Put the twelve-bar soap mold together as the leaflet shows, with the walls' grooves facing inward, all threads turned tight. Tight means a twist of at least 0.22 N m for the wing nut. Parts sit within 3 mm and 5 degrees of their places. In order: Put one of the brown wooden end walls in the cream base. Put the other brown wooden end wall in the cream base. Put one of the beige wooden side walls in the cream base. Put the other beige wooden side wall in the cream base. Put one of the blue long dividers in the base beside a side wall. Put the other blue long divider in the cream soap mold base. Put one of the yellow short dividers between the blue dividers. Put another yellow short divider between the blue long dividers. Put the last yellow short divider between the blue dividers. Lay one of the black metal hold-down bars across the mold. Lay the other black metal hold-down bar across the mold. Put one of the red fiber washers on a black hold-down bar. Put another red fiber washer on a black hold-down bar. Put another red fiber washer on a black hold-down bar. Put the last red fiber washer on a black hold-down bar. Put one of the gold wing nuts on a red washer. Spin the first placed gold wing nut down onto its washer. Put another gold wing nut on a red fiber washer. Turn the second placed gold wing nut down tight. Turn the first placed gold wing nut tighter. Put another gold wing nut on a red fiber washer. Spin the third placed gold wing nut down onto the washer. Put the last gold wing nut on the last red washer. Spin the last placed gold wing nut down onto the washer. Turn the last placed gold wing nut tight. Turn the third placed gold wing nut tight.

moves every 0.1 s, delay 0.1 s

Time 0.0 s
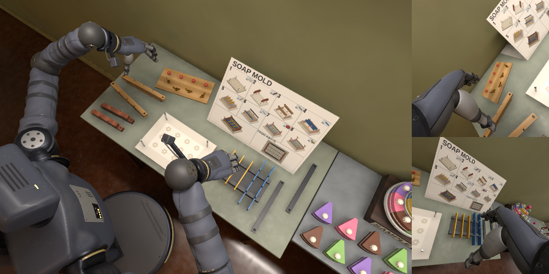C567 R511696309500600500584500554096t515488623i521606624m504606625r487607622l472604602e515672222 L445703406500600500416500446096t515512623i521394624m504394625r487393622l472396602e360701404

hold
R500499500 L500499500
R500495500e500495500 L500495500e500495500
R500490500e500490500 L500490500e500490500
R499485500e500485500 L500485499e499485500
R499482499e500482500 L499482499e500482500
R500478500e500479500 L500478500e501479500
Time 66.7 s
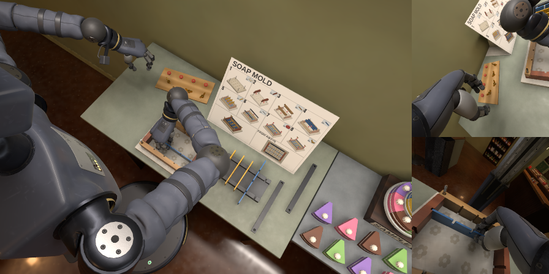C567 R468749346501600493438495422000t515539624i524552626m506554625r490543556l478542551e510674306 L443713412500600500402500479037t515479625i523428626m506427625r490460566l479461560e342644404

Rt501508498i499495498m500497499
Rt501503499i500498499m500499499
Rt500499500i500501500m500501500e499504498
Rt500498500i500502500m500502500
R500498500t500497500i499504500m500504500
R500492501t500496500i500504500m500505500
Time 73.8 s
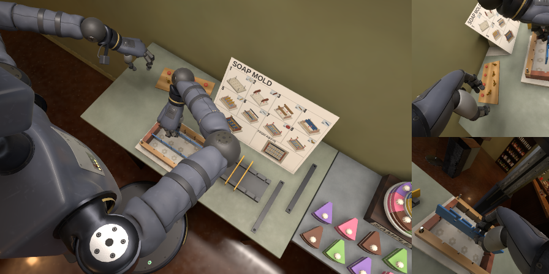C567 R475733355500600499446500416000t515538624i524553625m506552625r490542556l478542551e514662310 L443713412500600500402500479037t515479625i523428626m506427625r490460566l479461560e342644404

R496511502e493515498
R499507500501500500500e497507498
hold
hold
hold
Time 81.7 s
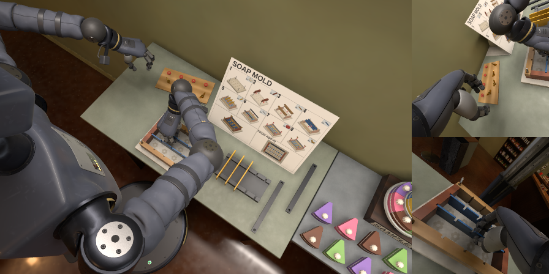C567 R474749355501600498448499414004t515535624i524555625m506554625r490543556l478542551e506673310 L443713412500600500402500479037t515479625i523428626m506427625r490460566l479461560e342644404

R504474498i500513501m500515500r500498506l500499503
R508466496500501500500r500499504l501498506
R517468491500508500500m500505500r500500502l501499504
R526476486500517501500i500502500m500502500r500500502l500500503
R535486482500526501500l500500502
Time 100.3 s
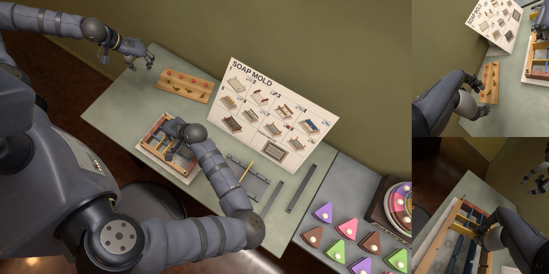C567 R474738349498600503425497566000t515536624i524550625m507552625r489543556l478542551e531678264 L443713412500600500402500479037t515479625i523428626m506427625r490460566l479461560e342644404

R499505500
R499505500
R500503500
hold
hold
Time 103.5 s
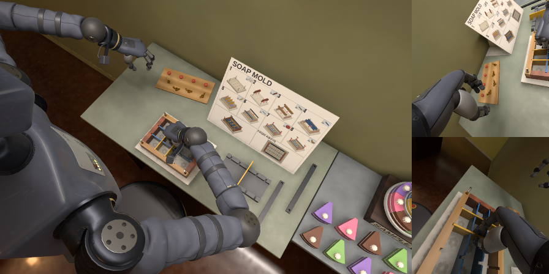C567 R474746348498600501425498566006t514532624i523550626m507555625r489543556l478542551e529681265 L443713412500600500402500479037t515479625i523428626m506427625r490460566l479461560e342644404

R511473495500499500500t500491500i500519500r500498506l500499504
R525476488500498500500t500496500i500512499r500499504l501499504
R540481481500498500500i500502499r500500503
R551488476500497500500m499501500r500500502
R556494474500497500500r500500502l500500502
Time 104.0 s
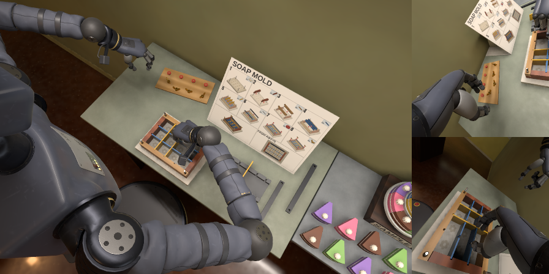C567 R487735343499600501423498564032t515523624i524571625m507570625r490540562l478541556e534674258 L443713412500600500402500479037t515479625i523428626m506427625r490460566l479461560e342644404

R557498473500497500500r500500502
R557501474500497500500r500500502
R556504474500497499500r500500502l500499501
R556506473499497499500r500500502
R555509474499497499500l501499501
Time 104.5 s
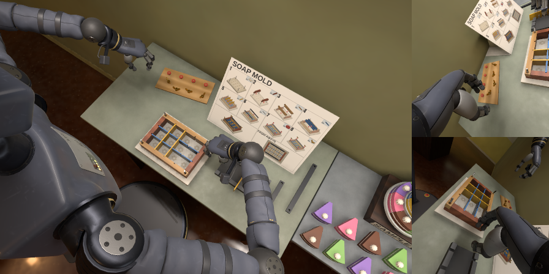C567 R518735329499600501420499560032t515523624i524570625m506571625r490540565l478540558e538667242 L443713412500600500402500479037t515479625i523428626m506427625r490460566l479461560e342644404

R552511476500497500500
R543514480500497500500
R532515485500497499500
R519514491
R509511496
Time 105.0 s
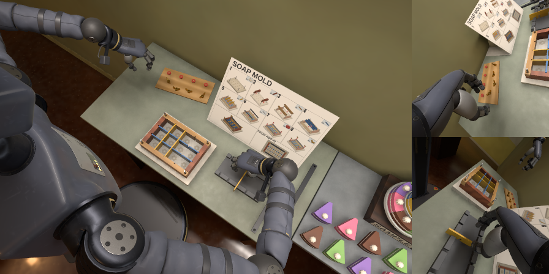C567 R542742318500600501417499556032t515523624i524570625m506571625r490540566l479539559e537667239 L443712412500600500402500479037t515479625i523428626m506427625r490460566l479461560e342644404

R502506498
R500502499
hold
hold
R500502501t500504501i500496501m500495500
R500505501
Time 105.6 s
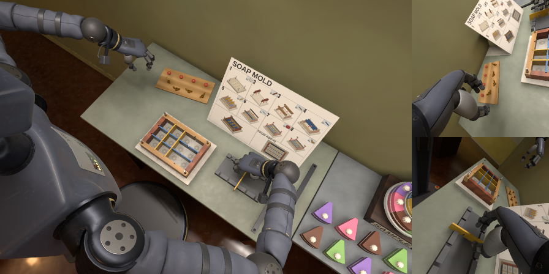C567 R542744318500600501417500556032t515523624i524570625m506571625r490540566l479539559e537667240 L443712412500600500402500479037t515479625i523428626m506427625r490460566l479461560e342644404

R500509500t500504500i500496500m500495500
R500513500t500506500i500493500m500495500
R500514500500501500500t500506500i500493500m500495500
R499512500t500505500m500495500
R499509500t500505500i499493500m500494500
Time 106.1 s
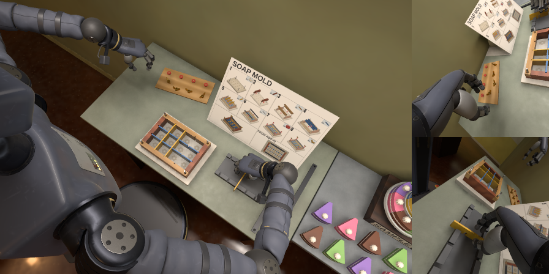C567 R542749318500600501417500556018t515530625i524562626m506563626r490540566l479539559e536670242 L443713412500600500402500479037t515479625i523428626m506427625r490460566l479461560e342644404

R499505500t500505500i500493500m500495500
R500502500t500505500i500493500m500494500
Rt500506499i500494499m500494499
Rt500506499m500494499
Rt500503499m500499499
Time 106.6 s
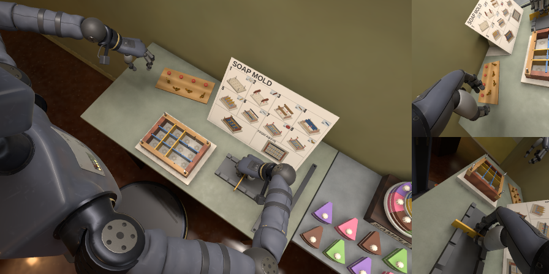C567 R542752318500600501417500556002t515537625i524553626m506554625r490540566l479539559e535671242 L443713412500600500402500479037t515479625i523428626m506427625r490460566l479461560e342644404

Rt500508497i499495498m500499498r500500499l500500499
Rt501512496i498493498m500497498r500500497l500500497
Rt501512496m500496498l501500497
Ri498493497r500500497
Ri498492497r500500497l501501498
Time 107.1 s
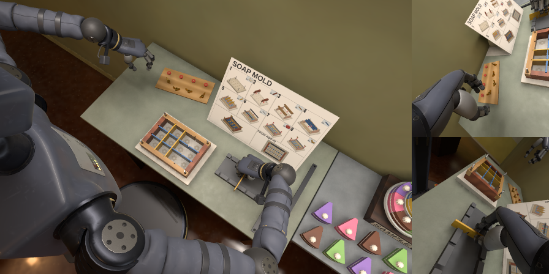C567 R542752318500600501417500556000t515539624i524553626m506554625r490540563l479539557e535671242 L443713412500600500402500479037t515479625i523428626m506427625r490460566l479461560e342644404

Rl500500498
R500499500r500500497l500500498
R500493500r500500497l500500498
R500484500
R495469502r500501497l500501498e507483492
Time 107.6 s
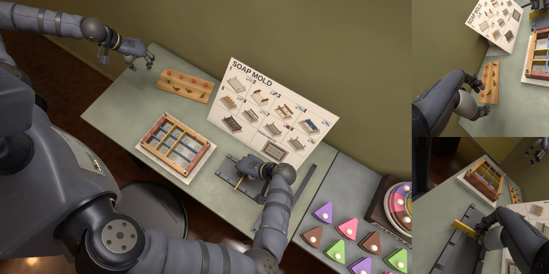C567 R542748318500600501417500556000t515538624i525553626m506554625r490540559l479540553e536669241 L443713412500600500402500479037t515479625i523428626m506427625r490460566l479461560e342644404

R488458505
R473454512
R459458517r500501499l500501499
R449466522
R443476524
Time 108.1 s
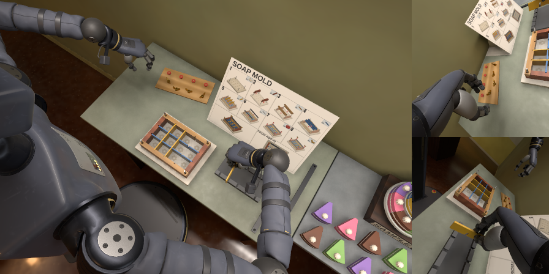C567 R526727325501600501417500556000t515538624i524552626m506554625r490541557l478541551e539661238 L443712412500600500402500479037t515479625i523428626m506427625r490460566l479461560e342644404

R439486526t502511496r499502499
R439495526
R440505525500501500500
R444513523
R455521519
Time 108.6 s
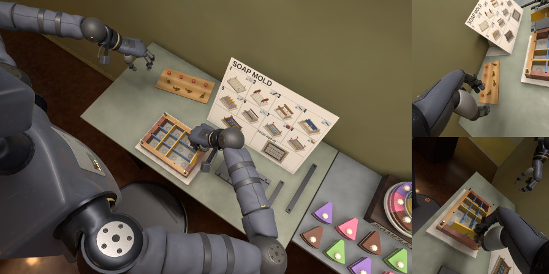C567 R494726338501600500418500557000t515538624i524552626m506554625r490543556l478542551e538666252 L443713412500600500402500479037t515479625i523428626m506427625r490460566l479461560e342644404

R469526513
R484523506
R495516502
R500508499
R500503499
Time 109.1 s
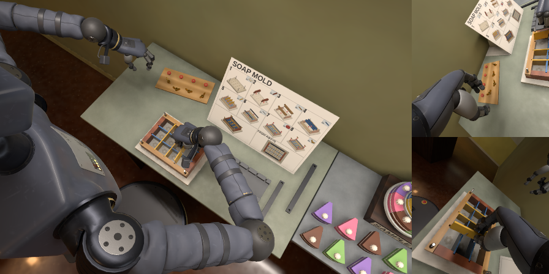C567 R485736341500600501418500557000t515538624i524552626m506554625r490543556l478542551e535673258 L443712412500600500402500479037t515479625i523428626m506427625r490460566l479461560e342644404

R500500500
hold
hold
R500500500500501501500
R500501500500503502500
R501502500501504502500
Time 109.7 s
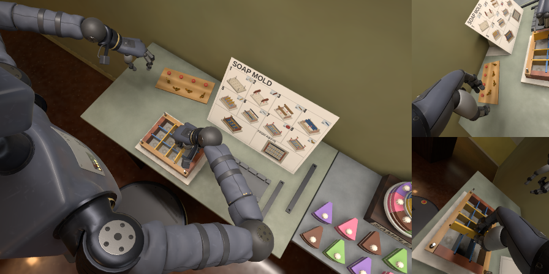C567 R485736341500600501418499557000t515538624i524552626m506554625r490543556l478542551e535673258 L443713412500600500402500479037t515479625i523428626m506427625r490460566l479461560e342644404

R500502499501505503500
R500502499501505503500
hold
hold
R500500500500501500500t503511497
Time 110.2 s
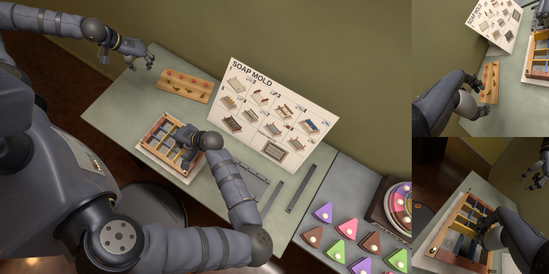C567 R485737341496600502423495563000t515538624i524552626m506554625r490543556l478542551e534674255 L443712412500600500402500479037t515479625i523428626m506427625r490460566l479461560e342644404

hold
hold
R499500500
R499501500
R499502500500499501500
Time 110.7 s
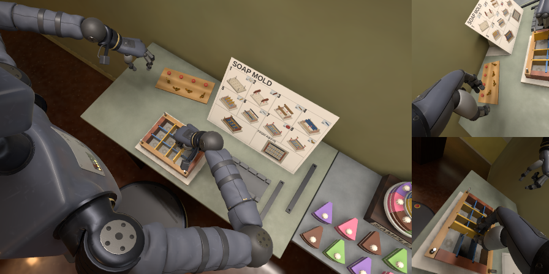C567 R485737341496600502423495564000t516538624i524552626m506554625r490543556l478542551e534674255 L443712412500600500402500479037t515479625i523428626m506427625r490460566l479461560e342644404

R500504500
R500505500
R500505499
R500505499e501499500
hold
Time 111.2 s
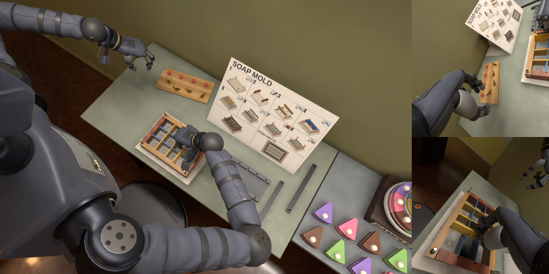C567 R485740341495600502423494563000t516538624i524552626m506554625r490543556l478542551e534675255 L443713412500600500402500479037t515479625i523428626m506427625r490460566l479461560e342644404

hold
R500500500
hold
hold
R500502500
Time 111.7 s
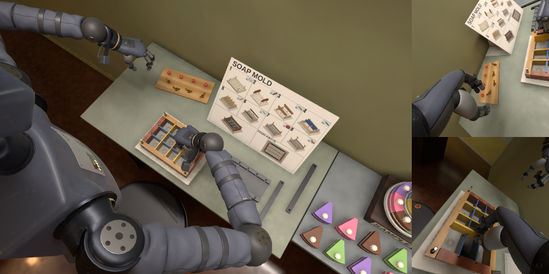C567 R485740341495600502423495563000t516538624i524552626m506554625r490543556l478542551e534675255 L443713412500600500402500479037t515479625i523428626m506427625r490460566l479461560e342644404

R501504500
R500506500
R500506500
R500505500
R500505500
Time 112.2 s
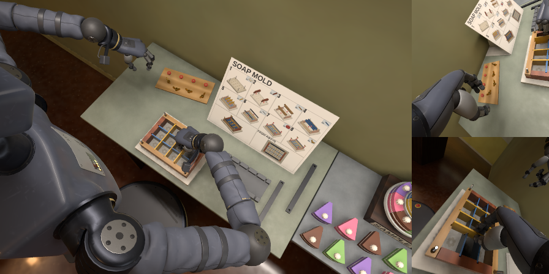C567 R485743341495600502423495563000t516538624i524552626m506554625r490543556l478542551e533676256 L443713412500600500402500479037t515479625i523428626m506427625r490460566l479461560e342644404

R500506500
R500506500
R500505500
R500505500
R500505500
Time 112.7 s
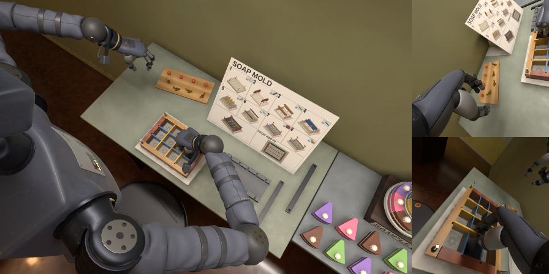C567 R485746341495600502423495563000t516538624i524552626m506554625r490543556l478542551e532677256 L443713412500600500402500479037t515479625i523428626m506427625r490460566l479461560e342644404

R500506500
R500506500
R500505500
hold
hold
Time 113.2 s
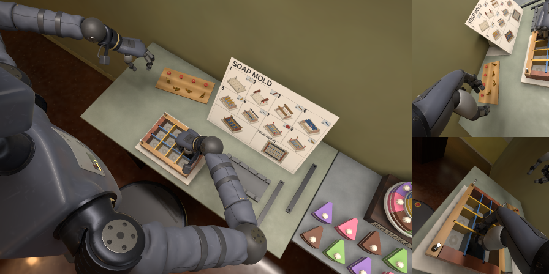C567 R485748341495600502423495563000t516538624i524552626m506554625r490543556l478542551e532678256 L443712412500600500402500479037t515479625i523428626m506427625r490460566l479461560e342644404

Rt502508497i498495498m500497499
Rt501503499i499498499m500499499
Rt500499500i500501500m500501500
Rt500498500i500502500m500502500
Rt500497500i500503500m500503500
Rt500496500i500504500m500504500
Rt500489500i500515500m500512500r500498504l501498502
Rt500482500i500519500m500519500r500499503l501498503
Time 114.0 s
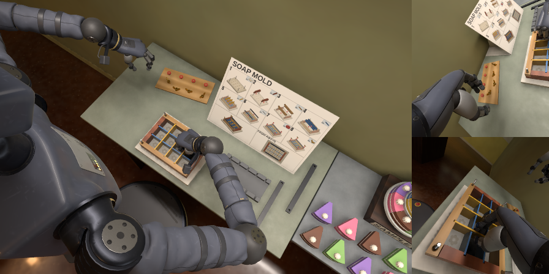C567 R485748341495600502423495563006t515535624i524555626m507557625r490543556l478542551e532678256 L443713412500600500402500479037t515479625i523428626m506427625r490460566l479461560e342644404

Rt500484500i499517500m500517501r500498507l501498506
Rt500489500i499511500r500500504
Ri500505499m500504500
Rm500503500r500500502l500500502
Rr500500502l500500502
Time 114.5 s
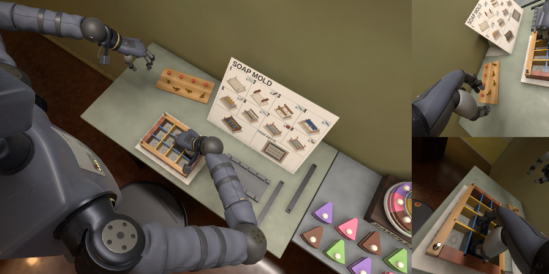C567 R485748341495600502423495563044t515517625i523576626m507575626r490541563l479539557e532678256 L443712412500600500402500479037t515479625i523428626m506427625r490460566l479461560e342644404

Rm499503500r500500502
Rr500500502
Rm499504500
R499498500m500504500r500499501
R500492500
